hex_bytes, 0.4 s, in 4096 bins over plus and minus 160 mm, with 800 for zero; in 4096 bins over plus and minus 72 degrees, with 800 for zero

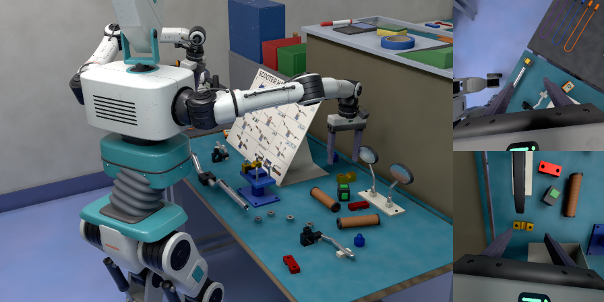R 373 841 1740, -6 100 -3, -95 -7 -31, 87. L -187 690 2057, -22 97 11, 45 0 89, 81. Base. Camera 930, -2 41 91, 100 5 0

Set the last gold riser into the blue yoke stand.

81677C88184F8707F55158008008008008008005DE800800800
